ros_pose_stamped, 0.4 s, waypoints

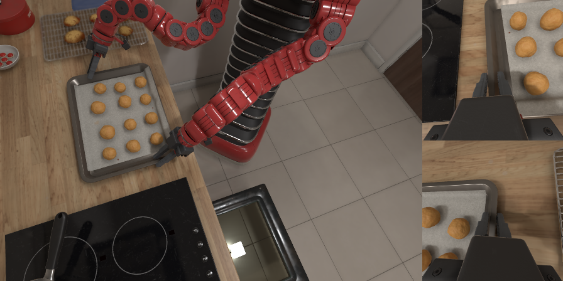R 544 -513 646, 56 -25 -79, -68 -68 -27, 15. L 727 -119 647, 47 -48 -75, -71 -71 1, 19. Camera 933 91 1382, -42 -11 -90, -42 90 9
right_pose: {position: {x: 0.5437, y: -0.5134, z: 0.6461}, orientation: {x: -0.858, y: 0.400, z: -0.322, w: 0.005}}
right_gripper: {position: 0.0152}
left_pose: {position: {x: 0.7265, y: -0.1191, z: 0.6466}, orientation: {x: 0.865, y: -0.355, z: 0.327, w: 0.141}}
left_gripper: {position: 0.0187}

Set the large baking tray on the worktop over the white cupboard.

right_pose: {position: {x: 0.5442, y: -0.5120, z: 0.6478}, orientation: {x: -0.858, y: 0.397, z: -0.324, w: 0.002}}
right_gripper: {position: 0.0362}
left_pose: {position: {x: 0.7254, y: -0.1204, z: 0.6467}, orientation: {x: 0.863, y: -0.357, z: 0.330, w: 0.138}}
left_gripper: {position: 0.0407}
